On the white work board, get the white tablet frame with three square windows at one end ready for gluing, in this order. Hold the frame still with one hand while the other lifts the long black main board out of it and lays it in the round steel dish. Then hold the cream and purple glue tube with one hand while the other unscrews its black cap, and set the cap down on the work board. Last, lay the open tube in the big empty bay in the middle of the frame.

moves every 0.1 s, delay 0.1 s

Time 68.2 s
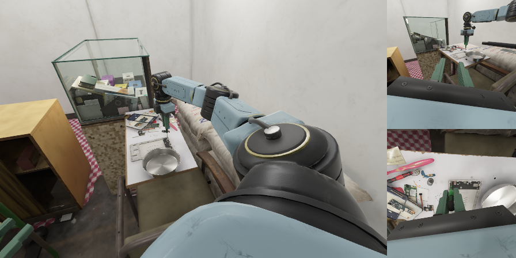C535 R469610416500600500571500429012e519553361 L410588295518500598595526483030e448612188

R500502500501452500500
R500501501500452500500
R500501501500453500500
R500502500501453500500
R500502500501453500500
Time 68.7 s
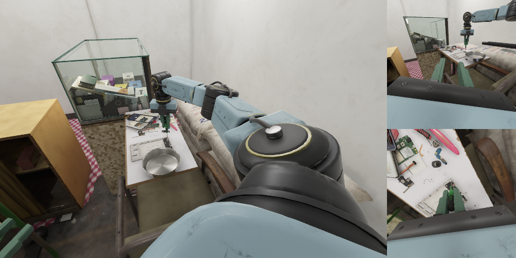C535 R469610416500600500598499519012e519552361 L410588295518500598595526483030e448612188

R500502500500453500500
R500501501500453500500
R500502500500453501500
R500502500500453501500
R500502500500453500500
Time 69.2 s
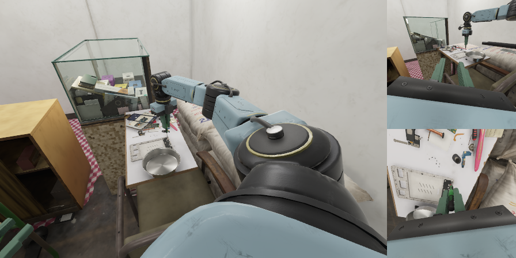C535 R469610416500600500555500584012e520551361 L410588295518500598595526483030e448612188

R500502500500453500500
R500502500500454500500
R500502500500454500500
R500502500500453500500
R500502500500453500500
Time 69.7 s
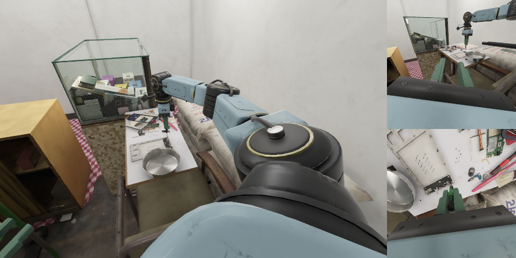C534 R469609416500600501462500592012e520551361 L410588295518500598595526483030e448612188

R500503500500453500500
R500503500500453500500
R500503499500453500500
R500503499500453500500
R500503499499453500500
